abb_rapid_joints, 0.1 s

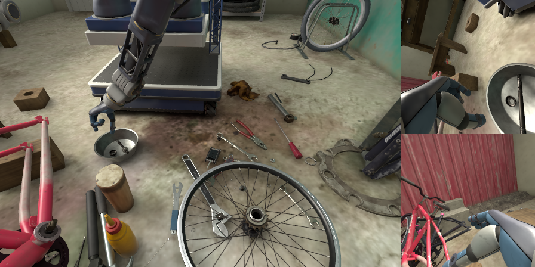R joints 59 51 -11 127 -71 -83 73, 535 -417 411, 68 61 -41, 71 -69 15, 81, tips 13 -10 103, 18 89 104, 3 90 105, -11 90 102. L joints 9 84 31 114 -29 -28 -79, 555 -117 139, 29 -10 -95, 6 99 -8, 29, tips 12 -11 105, 13 -68 106, 5 -37 62, -8 -34 55. Torso joints 38. Camera 1055 269 598, -74 -6 -67, -8 100 -1
T_ROB_R: MoveAbsJ [59.0,51.2,-10.6,126.8,-70.9,-83.4,73.1], vmax, fine, tool0;
T_ROB_R: g_MoveTo 80.6;
T_ROB_R: Set_thumb [12.5,-10.3,103.3];
T_ROB_R: Set_index [17.8,89.0,104.3];
T_ROB_R: Set_middle [3.3,89.6,105.3];
T_ROB_R: Set_ring [-10.5,89.9,102.2];
T_ROB_L: MoveAbsJ [9.3,84.0,31.2,114.1,-29.3,-27.9,-79.4], vmax, fine, tool0;
T_ROB_L: g_MoveTo 28.8;
T_ROB_L: Set_thumb [12.1,-11.1,104.8];
T_ROB_L: Set_index [12.6,-68.2,105.7];
T_ROB_L: Set_middle [5.3,-36.9,62.0];
T_ROB_L: Set_ring [-8.2,-34.0,55.0];
Set_torso [38.5];

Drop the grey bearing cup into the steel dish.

T_ROB_R: MoveAbsJ [59.0,50.9,-10.6,126.9,-70.9,-83.3,73.3], vmax, fine, tool0;
T_ROB_L: MoveAbsJ [13.8,77.6,32.8,119.0,-30.6,-24.8,-77.9], vmax, fine, tool0;
T_ROB_L: Set_thumb [12.2,-11.0,104.8];
T_ROB_L: Set_index [12.7,-68.3,105.6];
T_ROB_L: Set_middle [5.3,-36.9,62.1];
T_ROB_L: Set_ring [-8.2,-34.0,54.3];
Set_torso [36.9];
